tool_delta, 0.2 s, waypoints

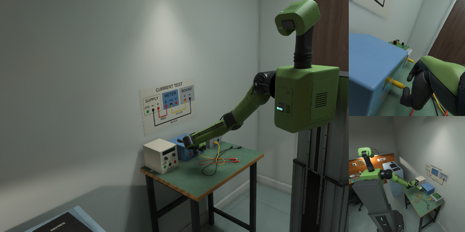R 100 753 1598, 2 92 39, 67 -31 68, 8, tips 17 31 106, 18 64 108, 7 43 73, -10 40 65. Base. Camera 801, -2 29 96, 100 8 0

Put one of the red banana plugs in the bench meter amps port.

R481508477494492477501t500500500i500500499m500500501r500500500 B500500500
